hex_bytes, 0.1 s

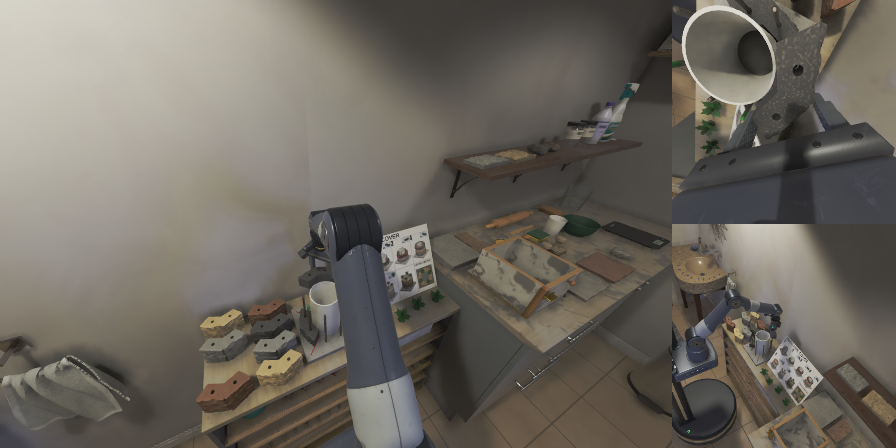R -48 613 623, 0 100 1, -89 0 45, 78. Base. Camera 829, 0 54 84, 100 0 0

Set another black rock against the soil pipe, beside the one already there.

7FF809869800800800742800800800
